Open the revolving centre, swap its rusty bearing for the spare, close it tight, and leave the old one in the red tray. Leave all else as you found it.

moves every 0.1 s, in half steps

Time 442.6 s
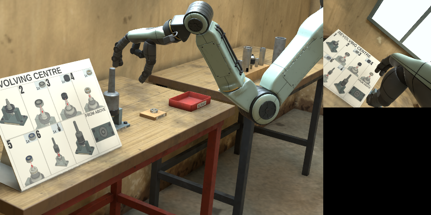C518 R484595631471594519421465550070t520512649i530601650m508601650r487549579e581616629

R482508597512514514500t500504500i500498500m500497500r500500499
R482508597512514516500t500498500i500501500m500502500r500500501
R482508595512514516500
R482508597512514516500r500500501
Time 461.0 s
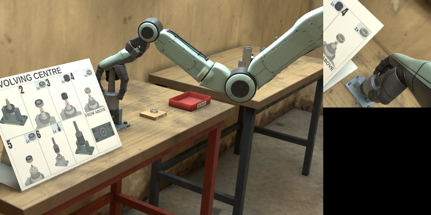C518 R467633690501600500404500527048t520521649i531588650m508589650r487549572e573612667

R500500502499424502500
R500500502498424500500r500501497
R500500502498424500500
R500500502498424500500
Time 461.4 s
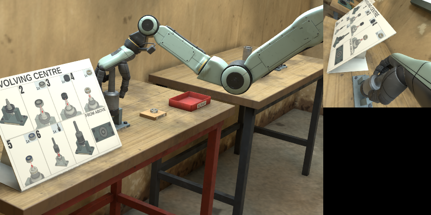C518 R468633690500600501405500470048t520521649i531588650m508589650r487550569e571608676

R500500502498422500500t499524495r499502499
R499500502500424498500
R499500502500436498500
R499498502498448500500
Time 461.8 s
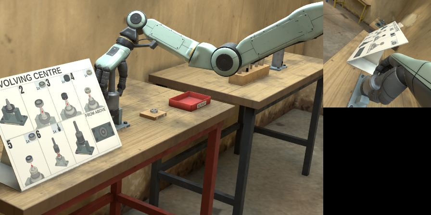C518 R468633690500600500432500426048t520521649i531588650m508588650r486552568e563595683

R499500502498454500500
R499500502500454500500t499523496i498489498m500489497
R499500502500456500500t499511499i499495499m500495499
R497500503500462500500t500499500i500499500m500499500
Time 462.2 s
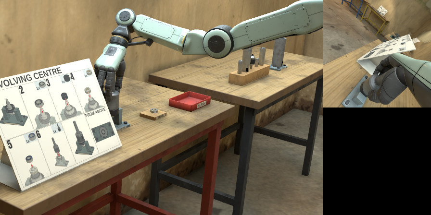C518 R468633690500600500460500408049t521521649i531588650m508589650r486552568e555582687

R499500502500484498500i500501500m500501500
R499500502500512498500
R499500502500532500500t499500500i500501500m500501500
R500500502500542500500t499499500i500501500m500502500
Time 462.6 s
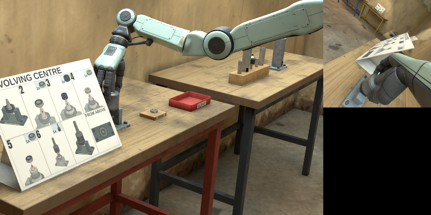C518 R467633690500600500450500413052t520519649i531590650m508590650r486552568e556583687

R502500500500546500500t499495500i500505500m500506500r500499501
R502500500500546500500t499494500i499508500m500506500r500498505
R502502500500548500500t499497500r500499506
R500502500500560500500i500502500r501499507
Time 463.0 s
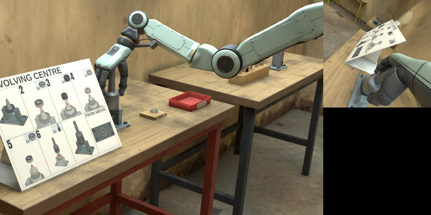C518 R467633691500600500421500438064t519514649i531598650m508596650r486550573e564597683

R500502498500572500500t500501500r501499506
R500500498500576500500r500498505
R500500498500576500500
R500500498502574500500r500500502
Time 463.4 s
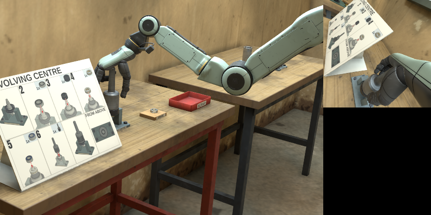C518 R467633690500600499401500484063t519515649i531597650m508597650r486548579e572608675

R500502500502574500500
R500500500502574500500
R500500498502576500500
R500500498502576500500
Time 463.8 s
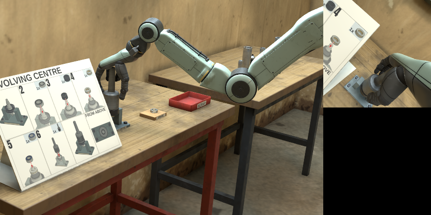C518 R467633690499600499409500541063t519515649i531597650m508597650r487549580e573612666

R500502498501576498500
R500502498501578498500t500502500i499498500m500497500
R498500499503578497500t500505500i499495500m500494500
R500500498503580497500i500495500
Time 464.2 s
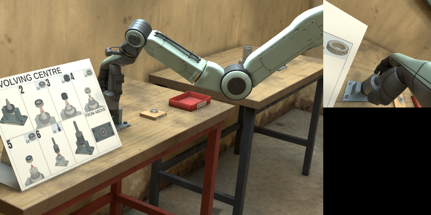C518 R467633690499600499454500589056t520518649i530594650m508593650r487549580e567607659

R500498498501570498500t500504500i500495500m500494500
R500500500501550498500t500504500i500494500m500494500
R500500500501528498500t500499500i500494500m500499500
Ri500494499m500500499
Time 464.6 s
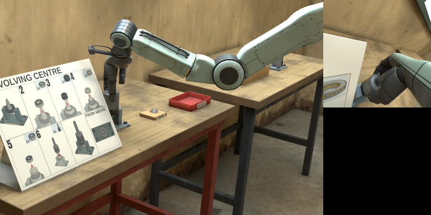C518 R467633690500600500485500599052t519518649i531589651m508590651r487549580e559599656

Rt501506499i500497499m500496498
R501500498500500500500t501516498i499494499m500491498r500500497
Rt502524496i499490498m500488497
Rt502524496i498488498m500487497r500500496
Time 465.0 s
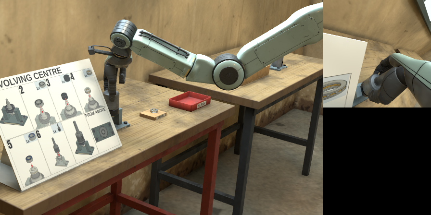C518 R467633690500600500485500599048t519521649i531588650m508589650r487549577e559599656

R500498500500494500500t502524495i498487497m499486496r500500497
R500498500500480500500r500500497
R500498500500460500500r500500497
R500498500500438500500r500500497
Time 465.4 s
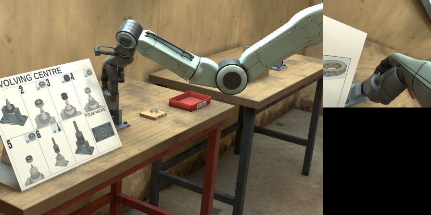C518 R467633690500600500469500595048t520521649i530588650m507588650r487549574e563603657

R500498500500424500500r500501497
R500498500500420500500r500501497
R502498500498420500500
R502498500498422500500t500524495r500501497
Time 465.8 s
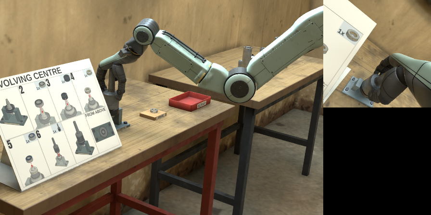C518 R467633690501600500417500556048t520521649i530588650m507588650r487550570e571611663

R500498500499424502500
R500498500499424502500
R500498502498424500500
R500498502498426500500
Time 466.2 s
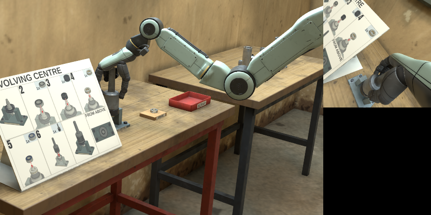C518 R467633690500600501400500501048t520521649i530588650m507588650r487551568e573611671

R500498502498426500500
R500498502498424500500
R500498502498422499500
R500498502498424499500
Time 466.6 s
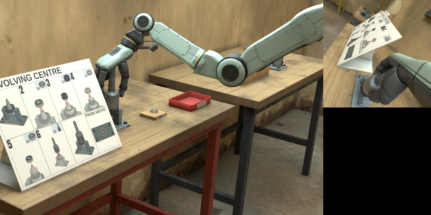C518 R467633690500600501416500446048t520521649i530588650m507588650r487551568e568603680

R500498502498436500500
R500498502498446500500t499524495m501488497r500501499
R500498502500452498500
R499498502500454498500
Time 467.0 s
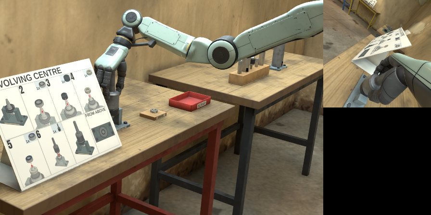C518 R468633690500600500445500417048t520521649i531588650m508588650r487552567e560590685

R499498502500456498500t499513498i499493499m500493498
R499498502500462498500t500501500i500499500m499499500r500499501
Rt500499500i500501500m499500500
R500498502500506500500m500501500
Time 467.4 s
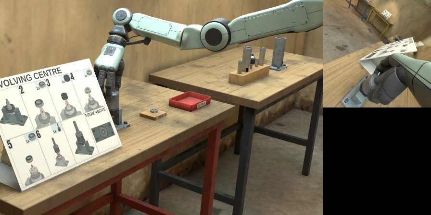C518 R467633690500600500464500407051t521519649i531589650m508589650r487551568e553576688

R500498502500528500500t499500500i499501500m500501500
R502500501500540498500t499499500m500501500
R502500500500546498500t500496500i499504500m500504500
R502502500500548500500t500495500i500507500m500507500r500499505
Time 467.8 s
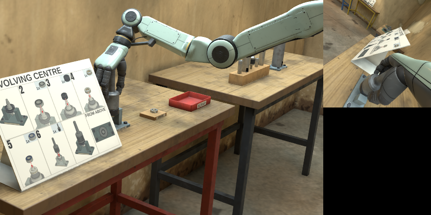C518 R467632690500600500437500423057t520517649i530593650m508592650r487551568e559589685

R502502500500548500500t500497500r500498507
R500502500500558500500i500503500r500498509
R500500498500570500500r500499507
R501500498500576500500t500501500i500499500
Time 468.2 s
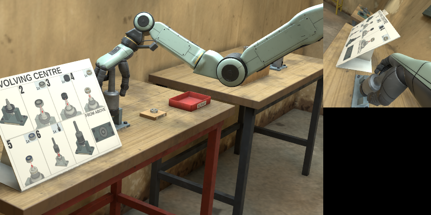C518 R467633690500600500411500454063t520515649i530597650m508597650r487548577e568603680

R501500498500576500500r500500502
R500502498502574500500r500500501
R498502500502574500500
R500502498502574500500
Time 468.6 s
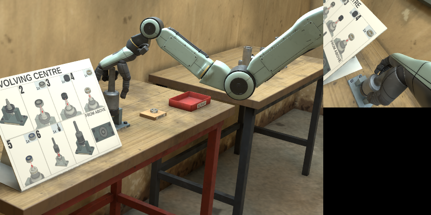C518 R468632690500600499401500510062t520516649i530597650m508597650r487548579e573611671

R500500498502574500500
R500500498502576500500
R500502498501576498500
R500502498501576498500t500501500i500499500m500498500
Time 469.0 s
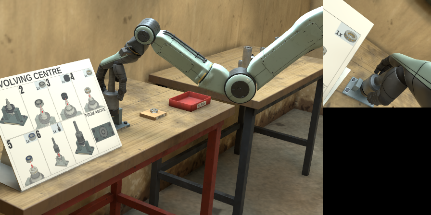C518 R468633690499600499427500569062t520516649i530597650m508597650r487548579e572611663

R498500500503578497500t500505500i500495500m500495500
R498500500503580497500m500494500
R500500498501574498500i500495500m500494500
R500500498501554498500t500499500i500495500m500494500
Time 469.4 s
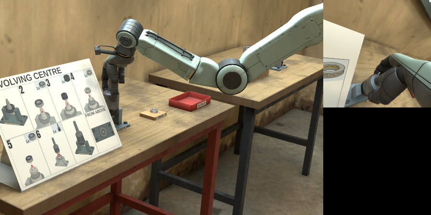C518 R467633690499600499475500597053t520519649i530591650m508591650r487548579e563603657

R500498500501528498500i500494500m500494500
R500498500501498498500i500494500m500499500
R501500498500468498500t500507499i500497499m500496498
R501500498500440500500t501516497i499494498m500493497r500500497
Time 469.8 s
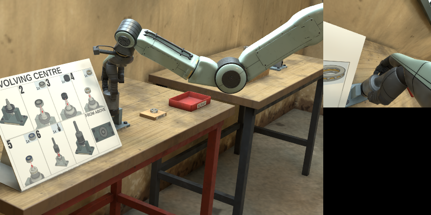C518 R467633691500600500466500594050t520519649i531589650m508589650r487548579e562602657

R501500498500424500500t501524495i499489497m500489496r500500496
R502500500500420500500i499488498m500489497
R500498500500420500500t500522496i499486497m500487496r500500497
R500498500500422500500i499487498r500500497
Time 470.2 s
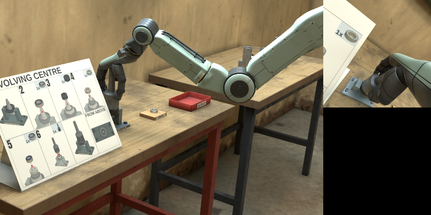C518 R467633690501600501419500559048t520521648i531588650m508588650r487548575e571611662

R500498500498422500500m500487497r500500497
R500498500498422500500r500501497
R502498500498424500500r500501497
R502498501498424500500
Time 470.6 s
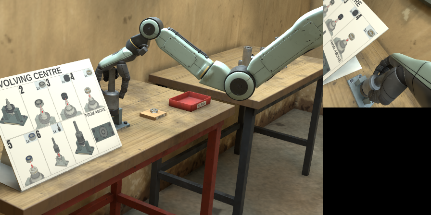C518 R467633690500600501400500504048t520521648i531588650m508588650r487549571e573611670

R500500502498424500500t501522496r500501497
R500500502498424500500
R500498502498424499500
R500498502498422499500r500502499
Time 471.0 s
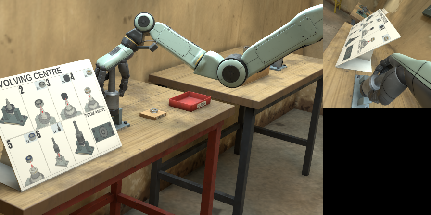C518 R467633690500600501414500449048t520521648i531587650m508588650r487550568e568603679

R500498502498430500500
R500498502498442500500
R500498502500450498500
R500500502500452498500
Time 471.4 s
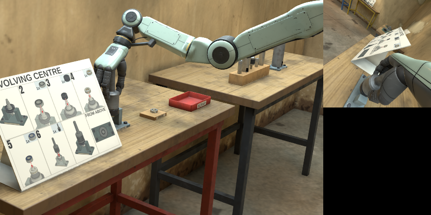C518 R467633690500600500444500417048t521521648i531588650m508587650r487552568e560590685

R500500502500454500500t500514498i499493499m500493498
R500500502500462500500t500502500i500499500m500499500
R500498502500476500500t500499500i500501500m500501500
R500500502500502498500
